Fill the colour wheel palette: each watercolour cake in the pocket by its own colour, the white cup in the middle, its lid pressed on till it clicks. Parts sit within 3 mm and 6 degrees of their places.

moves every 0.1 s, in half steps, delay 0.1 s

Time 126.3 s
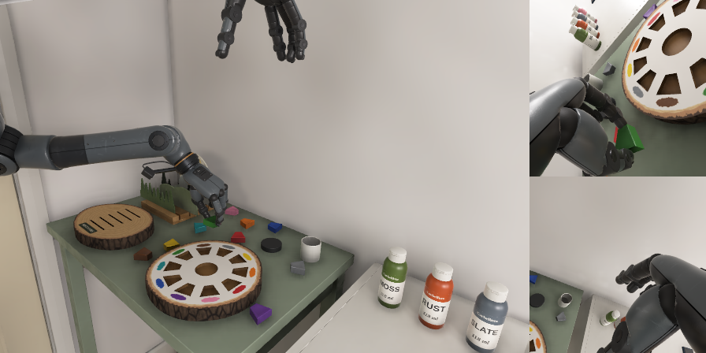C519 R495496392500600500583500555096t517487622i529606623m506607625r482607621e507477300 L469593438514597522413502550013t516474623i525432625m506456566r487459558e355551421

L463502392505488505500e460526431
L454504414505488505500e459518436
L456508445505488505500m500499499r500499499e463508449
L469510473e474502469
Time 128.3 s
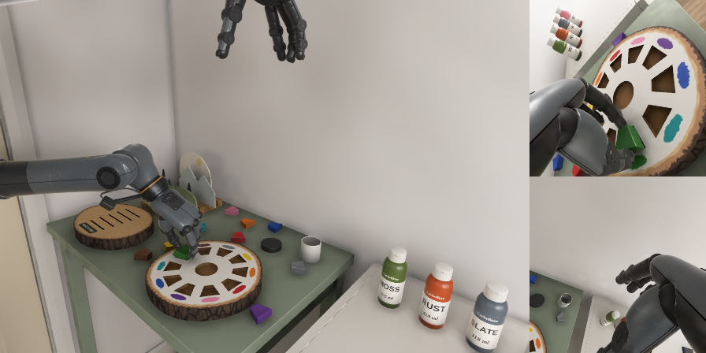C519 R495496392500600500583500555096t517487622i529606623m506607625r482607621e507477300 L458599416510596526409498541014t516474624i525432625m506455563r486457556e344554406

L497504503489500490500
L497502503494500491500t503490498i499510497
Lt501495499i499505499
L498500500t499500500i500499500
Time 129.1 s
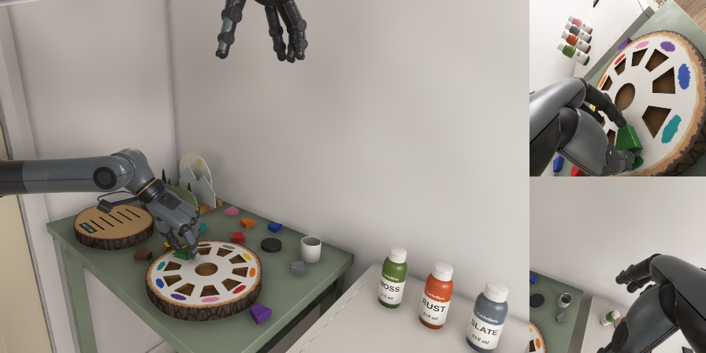C519 R495496392500600500583500555096t517487622i529606623m506607625r482607621e507477300 L457600416516596521409507541017t516476624i526430625m506455563r486457556e341553406

L500500500500500500500t501506500i501496500m500501505r500501504
Lm500500506r500503506
Lm500500506r500502508
Lm500500506
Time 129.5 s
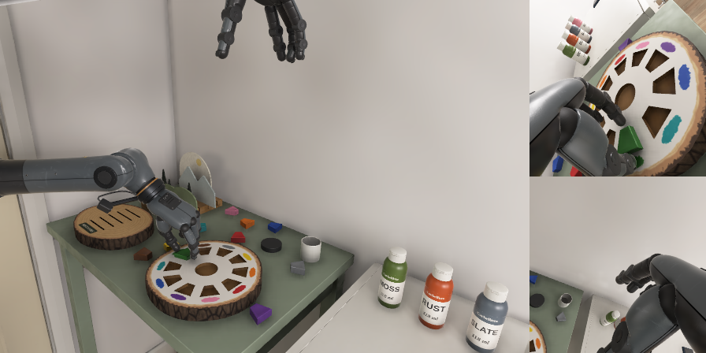C519 R495496392500600500583500555096t517487622i529606623m506607625r482607621e507477300 L458600416516597520409507541024t517481624i526426625m506455568r487460561e341553406

L511488503502502500500m500501505r500500504
L531472509503504497500m500501504
L561472520507506494500
L586488532509510494500m500500501r500500501
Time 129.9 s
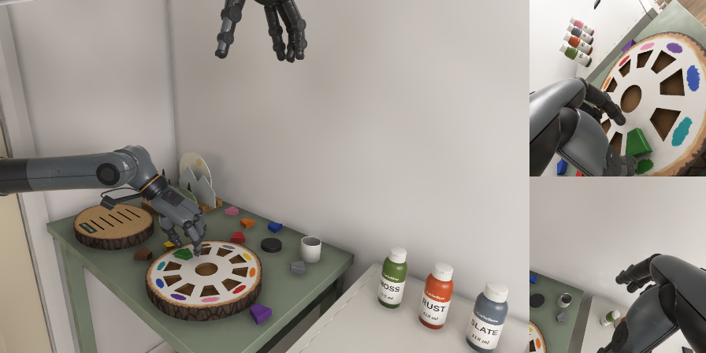C519 R494495392500600500583500555096t517487622i529606623m506607625r482607621e507477300 L462596418518596522410507543024t517482624i526426625m506456574r487460566e347554409

L597496550511512493500
L590500566509510494500e583496545
L581500579507506494500e576488543
L573498587505506495500e573480546
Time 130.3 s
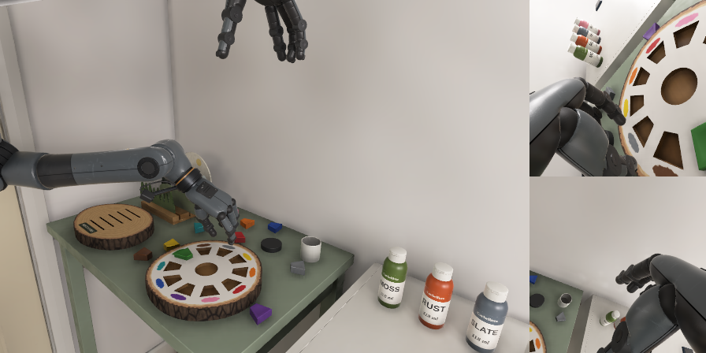C519 R495496392500600500583500555096t517487622i529606623m506607625r482607621e507477300 L482595429524593527414508550025t517482624i526426625m506456575r487460567e365553420

L568498590505506495500
L566500593505504495500
L566500591505504495500
L563502588505504495500
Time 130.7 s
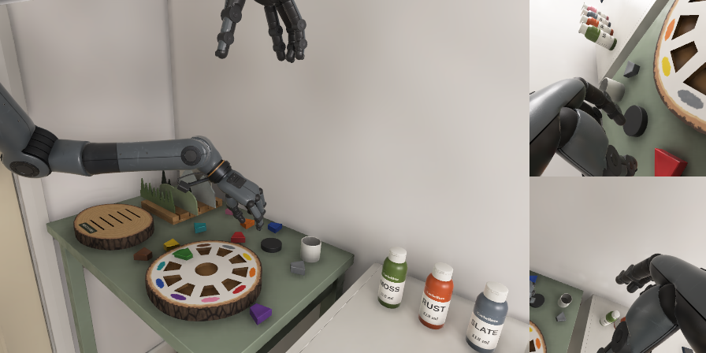C519 R494496392500600500583500555096t517487622i529606623m506607625r482607621e507477300 L497595449528592529416508554025t517482624i526426625m506456575r487460567e381547429

L551508572503504495500
L532518548
L517518527501502498500
hold
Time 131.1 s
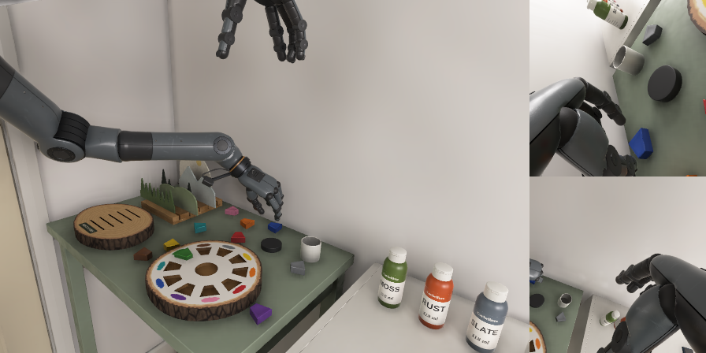C519 R495496392500600500583500555096t517487622i529606623m506607625r482607621e507477300 L507598462531591529418510556025t517482624i526426625m506456575r487460567e393541432

L500502500
hold
hold
L500500500
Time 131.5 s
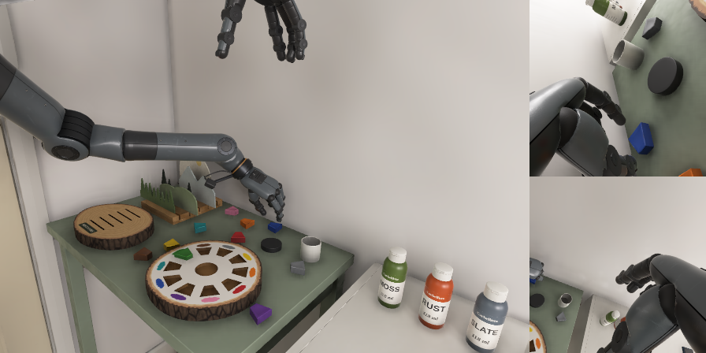C519 R494496392500600500583500555096t517487622i529606623m506607625r482607621e507477300 L508598463531590530418510556025t517482624i526426625m506456575r487460567e393541432

L502502500
L508512500500502500500
L512524499500504500500
L510528498
L504526499
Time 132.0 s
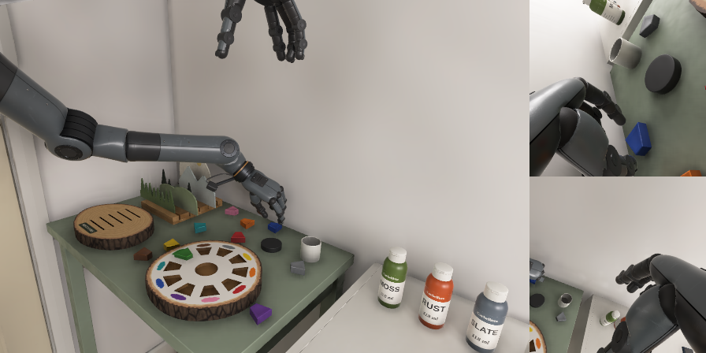C519 R494496392500600500583500555096t517487622i529606623m506607625r482607621e507477300 L509602463532590529419510558025t517482624i526426625m506456575r487460567e397541431

L502516500
L500508500t500496500i500504500
L498506500t500495500i499505500
Lt500495500i499505500
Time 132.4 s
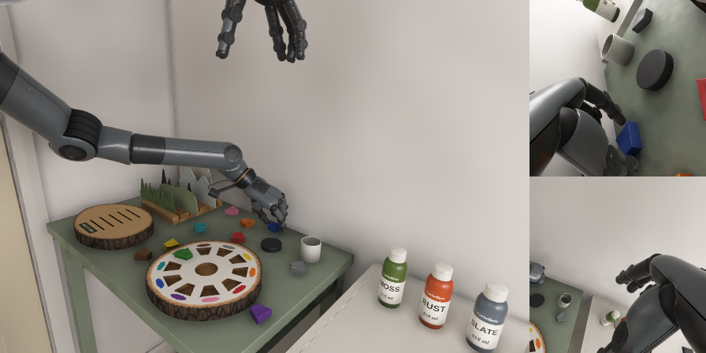C519 R494496392500600500583500555096t517487622i529606623m506607625r482607621e507477300 L510605462532590529419510558022t517480624i526428625m506456575r487460567e398541430

Lt500495500i499506500
Lt500496500i499506500
Lt500498499i500503499
L500500500t501494499i500506498m500500499r500500499
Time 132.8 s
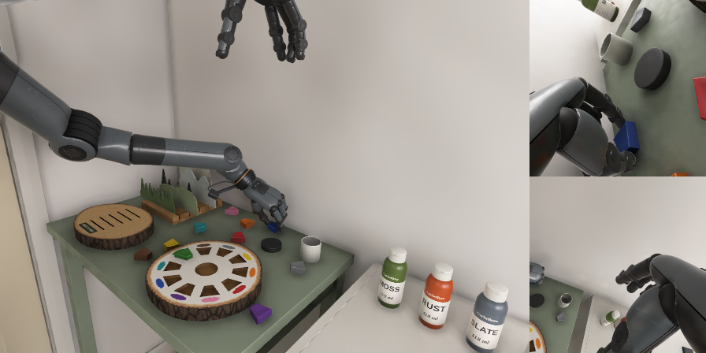C519 R495496392500600500583500555096t517487622i529606623m506607625r482607621e507477300 L510606462532590529419510558016t516477624i525432626m506456575r487460567e398541430

Lt501489498i499510497m500500497r500500497
Lt501488497i499511497
L500490498500502500500t502487497i499512497m500500497r500500497
L494458491500508500500m500500497r500500497
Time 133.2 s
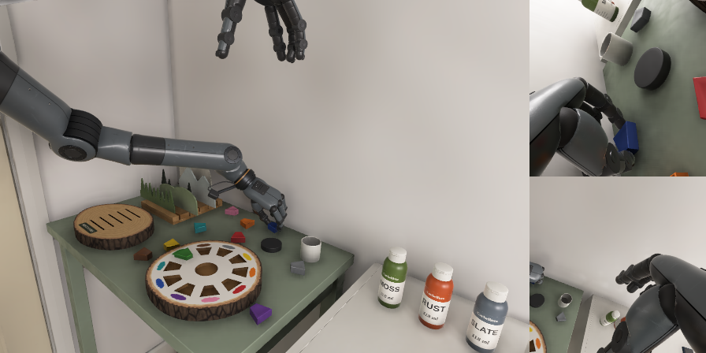C519 R495496392500600500583500555096t517487622i529606623m506607625r482607621e507477300 L510606462532590529419510558014t515475623i525433625m506456572r487460564e398541430

L483432482500516500500m500500497r500500497
L469442464498530499500m500500497r500500497
L455464449498544499500
L451484444498550499500m500500497r500499497
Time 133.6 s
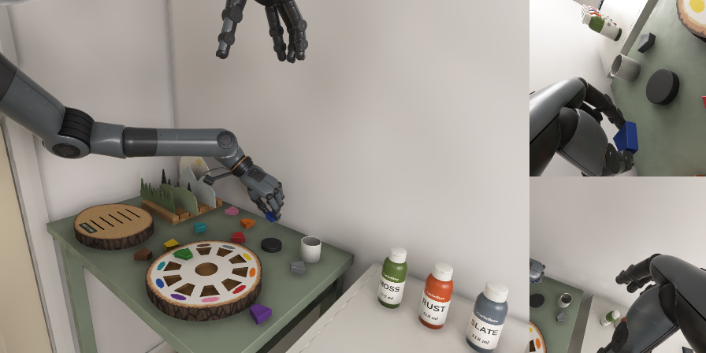C519 R494496392500600500583500555096t517487622i529606623m506607625r482607621e507477300 L505594457537590523430510571014t515475623i525433625m506456568r487460560e389540434

L453496444496550499500
L453502444494550501500t504488498m500500497
L453500442496550501500r500499499
L451500444496550499500
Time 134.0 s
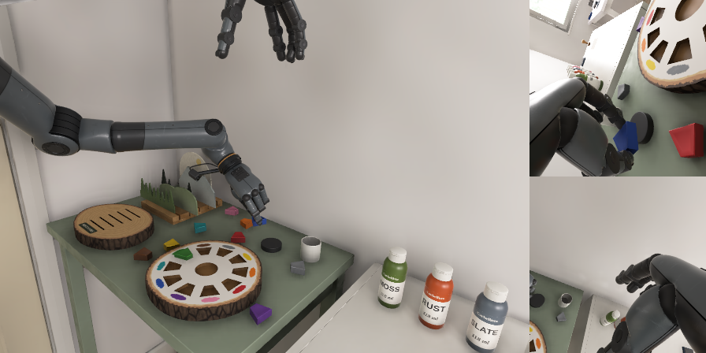C519 R495496392500600500583500555096t517487622i529606623m506607625r482607621e507477300 L495593444543590507460512591014t516475623i525433625m506456565r487459558e384540436

L451500442494550501500m500499499r500499499
L453500444494550501500
L453500444496552501500
L453502444496552501500
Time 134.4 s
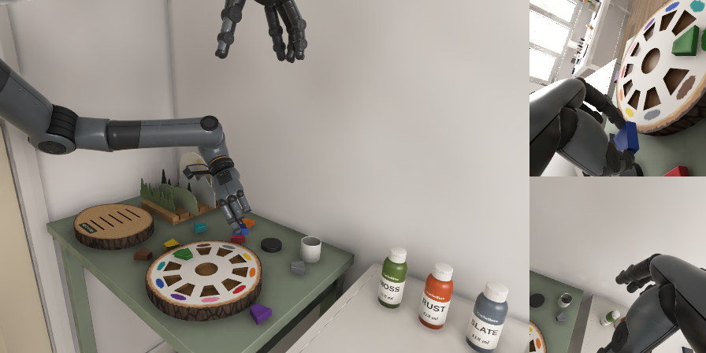C519 R494496392500600500583500555096t517487622i529606623m506607625r482607621e507477300 L485593431543590489496514599015t516475624i525433625m506455564r487458557e383539437

L455500443497550503500
L455500441497550503500
L455500441495550503500
L455500441495550503500
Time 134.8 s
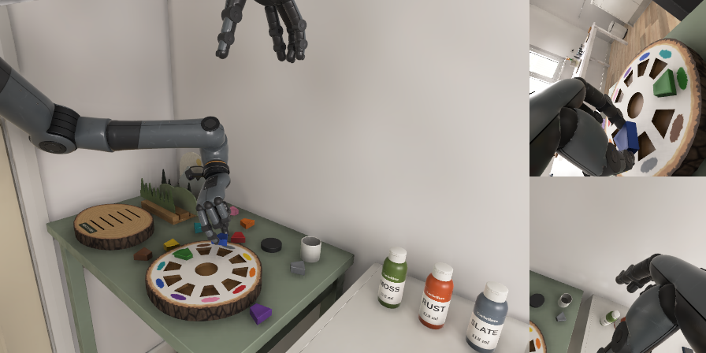C519 R495496392500600500583500555096t517487622i529606623m506607625r482607621e507477300 L474593419535590473532516593015t516475624i525433625m506455564r487458557e384539437

L457500443497550503500
L457500443499550502500
L457500441497550503500e518496498
L459500442497548503500e523486509
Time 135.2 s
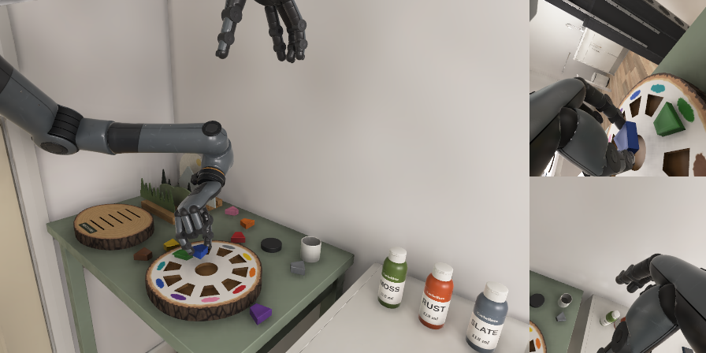C519 R495496392500600500583500555096t517487622i529606623m506607625r482607621e507477300 L464593406521589461563518575015t516475624i525433625m506455564r487458557e387539436

L462502447499544502500e525476517
L470510460499536502500e524478513
L479512472499524502500e519490502
L488508486499512502500
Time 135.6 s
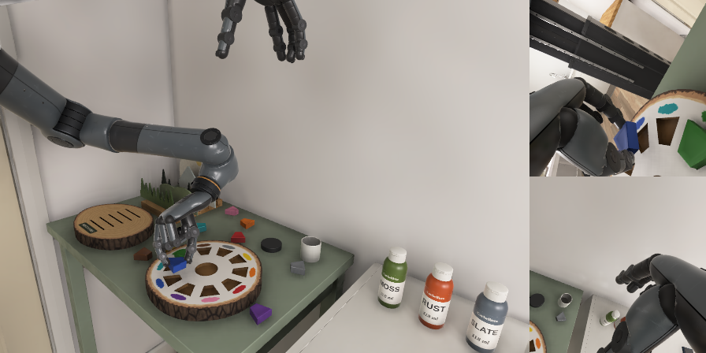C519 R495495392500600500583500555096t517487622i529606623m506607625r482607621e507477300 L457595396507589455582520553015t516475624i525433625m506455564r487458557e391535438

L495502495
hold
L500500500
hold
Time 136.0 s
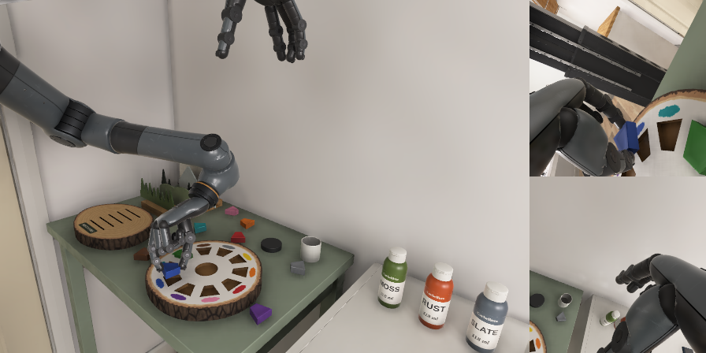C519 R494496392500600500583500555096t517487622i529606623m506607625r482607621e507477300 L455596394505589455584521551015t516475624i525433625m506455564r487458557e391536438

hold
L500510500
L498518500500498498500
L498518500
L500512500
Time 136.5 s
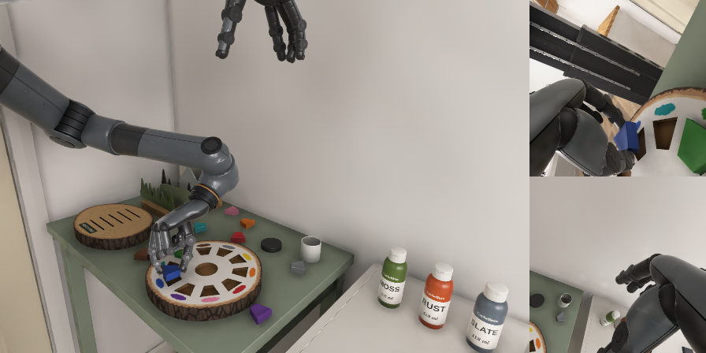C519 R495496392500600500583500555096t517487622i529606623m506607625r482607621e507477300 L455598394506589455583520551015t516475624i525433625m506455564r487458557e391536437

L500508500
L502504501
L504502501501500498500
L505502503
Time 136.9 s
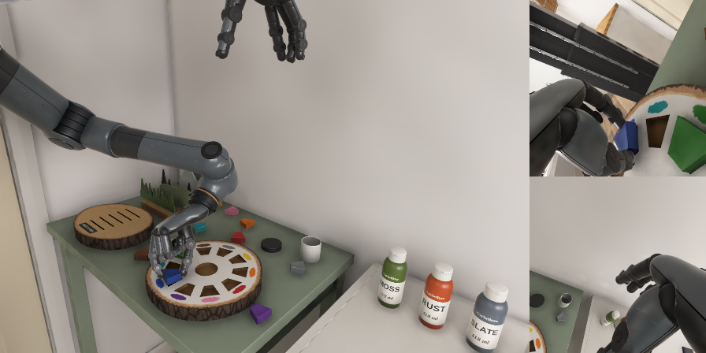C519 R495496392500600500583500555096t517487622i529606623m506607625r482607621e507477300 L456599395507589455583520551015t516475624i525433625m506455564r487458557e392537437

L500502502504500493500
L498504499507500488500
L498504499507500488500
L498504499504500493500t502492498i499510497
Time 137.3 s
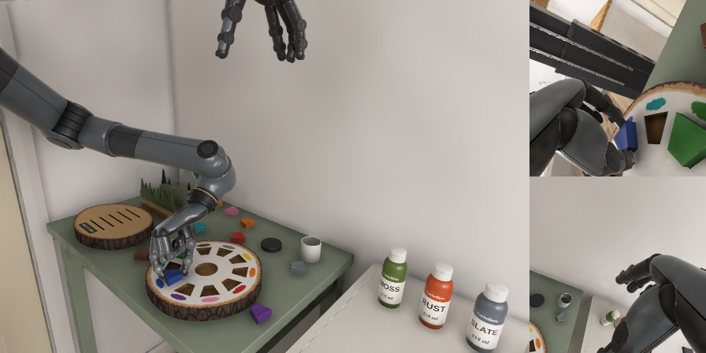C519 R494495392500600500583500555096t517487622i529606623m506607625r482607621e507477300 L456600395512590458584513552014t516475624i525433625m506455564r487458557e389537438

Lt501497499i500503499
L500500500t500501500i500499500
Lt500501500i500499500
Lt500502500i500499500
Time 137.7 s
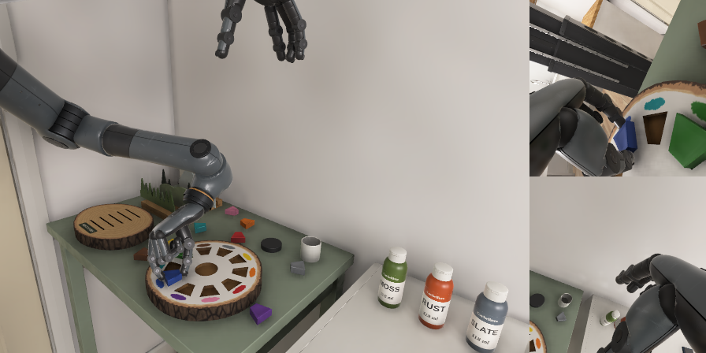C519 R495496392500600500583500555096t517487622i529606623m506607625r482607621e507477300 L456600395514590459585510552016t516476623i526431625m506455564r487458557e388537438

Lt500503500i500498500
Lt501506500i501495500m500500502r500501502
Lt501507500m500501505r500501505
Lt501506500m500500506r500502506
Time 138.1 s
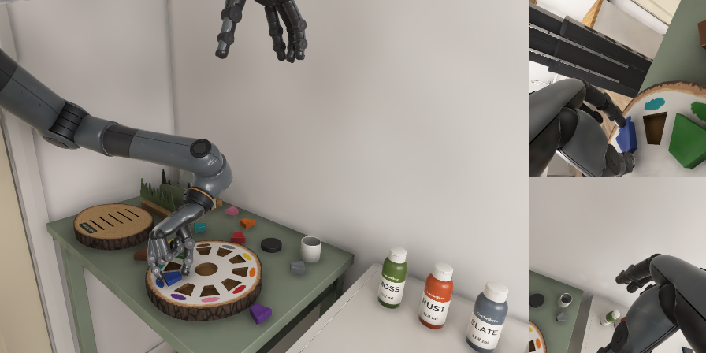C519 R494495392500600500583500555096t517487622i529606623m506607625r482607621e507477300 L456600395514590459585510552022t516479623i526427625m506455565r487458558e388537438

L499498502t501505501m500500506r500501506
L496482517504494501500m500500506r500500505
L490466535511490503500t501501500
L481472564521482509500t500498500r500500502
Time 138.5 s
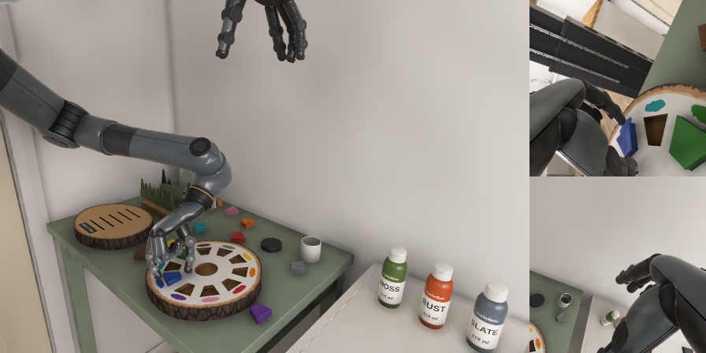C519 R495496392500600500583500555096t517487622i529606623m506607625r482607621e507477300 L455597397515591462583509555028t517485624i526425625m506456573r487460565e386535440

L474486589526476514500t500497500m500500501
L471496598529472516500
L473500599529472516500
L476502595527474518500
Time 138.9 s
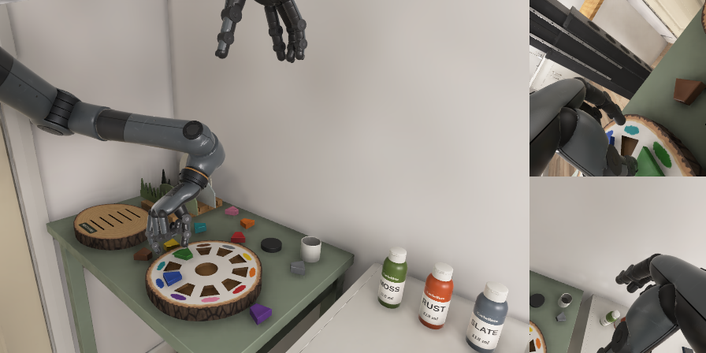C519 R494496392500600500583500555096t517487622i529606623m506607625r482607621e507477300 L450595417511598483571504570025t517482624i526425625m506456574r487460566e379528446

L478506586523476517500
L484516562517482512500
L489522540511488510500
L494516518
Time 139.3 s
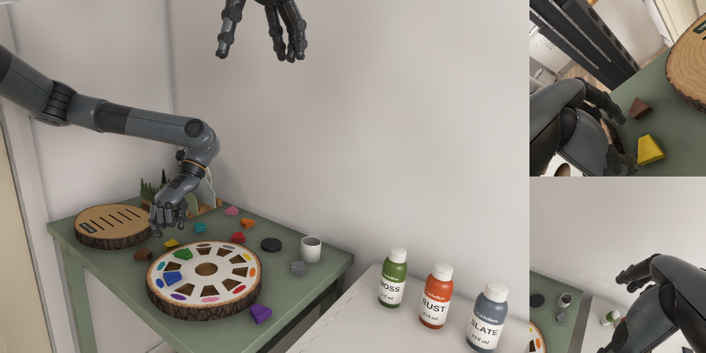C519 R494496392500600500583500555096t517487622i529606623m506607625r482607621e507477300 L445597433501600499558500581025t517482624i526425625m506456574r487460566e378526447

hold
hold
hold
L501514496502502500500
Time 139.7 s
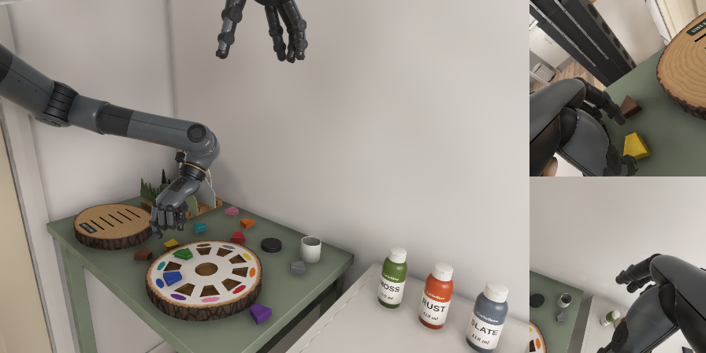C519 R495496392500600500583500555096t517487622i529606623m506607625r482607621e507477300 L445599435500600500557500582025t517482624i526425625m506456574r487460566e378526447

L502526491502506500500
L502530491
L501526496500502500500
L500520498
